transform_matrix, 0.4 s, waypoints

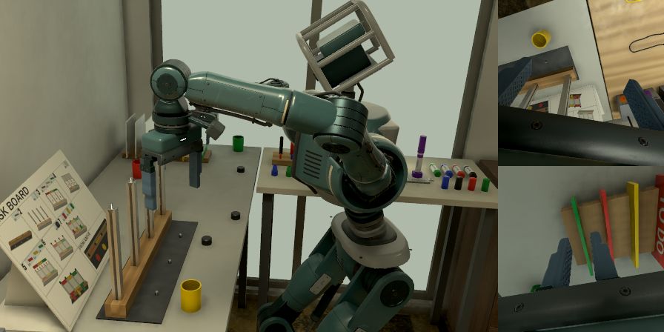R 324 -710 84, 1 0 -100, 96 -27 1, 24. L 496 355 360, 0 0 -100, 70 71 0, 110. Base. Camera 538 1233 763, -19 -91 -37, -98 19 3
right matrix: 0.265 0.964 0.013 0.324 0.964 -0.265 -0.002 -0.710 0.002 0.013 -1.000 0.084; gripper: 0.024
left matrix: -0.709 0.705 0.003 0.496 0.705 0.709 -0.004 0.355 -0.004 -0.001 -1.000 0.360; gripper: 0.110
base: 0.000 0.000 0.000

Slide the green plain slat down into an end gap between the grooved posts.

right matrix: 0.266 0.964 0.004 0.318 0.964 -0.266 -0.005 -0.733 -0.003 0.005 -1.000 0.045; gripper: 0.016
left matrix: -0.709 0.705 0.002 0.496 0.705 0.709 -0.003 0.355 -0.004 -0.001 -1.000 0.360
